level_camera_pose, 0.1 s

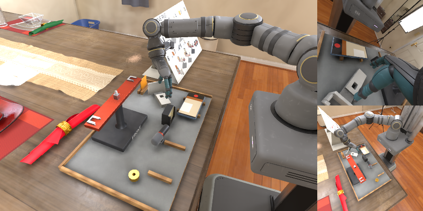R 29 435 627, -2 100 2, 35 3 -94, 81, tips 13 -9 104, 18 87 105, 4 87 105. Base. Camera 515, 1 64 77, 100 -2 0
R507609407498600502535503406081t500500500i500500500m500500500 B500500500

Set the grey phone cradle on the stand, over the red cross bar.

R507618407498600502535503406081i500499500
